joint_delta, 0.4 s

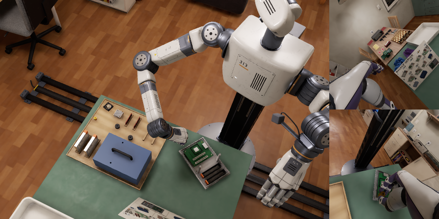R joints 46 43 -70 99 95 -84 -93, 381 -152 113, -1 0 -100, -76 64 0, 6, tips 15 35 124, 24 57 125, 6 56 125, -10 43 56, -22 42 51. L joints 109 54 -66 104 82 -102 47, 522 259 603, 0 0 -100, -100 0 0, 96, tips 15 12 123, 21 -106 124, 4 -106 125, -13 -107 122, -28 -104 102. Torso joints 783. Base. Camera 954 171 1487, -42 -30 -86, -62 79 3

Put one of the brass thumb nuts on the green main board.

R539326396455431366334494t501515495i498493497m499493496r500500500l501499501 L500501500501500500500500 B500500500
